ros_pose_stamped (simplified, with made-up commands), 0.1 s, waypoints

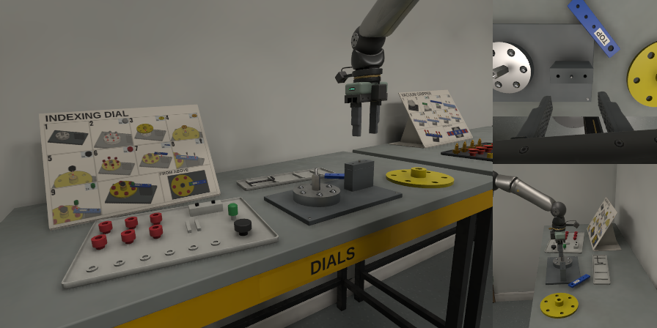R -9 -500 171, 0 0 -100, -100 -9 0, 59. Camera 587 10 260, -42 -88 -22, -89 44 -6
pose: {position: {x: -0.0090, y: -0.4997, z: 0.1713}, orientation: {x: -0.739, y: 0.674, z: 0.001, w: 0.001}}
gripper: {position: 0.0589}

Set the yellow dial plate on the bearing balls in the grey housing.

pose: {position: {x: -0.1186, y: -0.4925, z: 0.1450}, orientation: {x: -0.631, y: 0.776, z: 0.000, w: 0.002}}
gripper: {position: 0.0633}
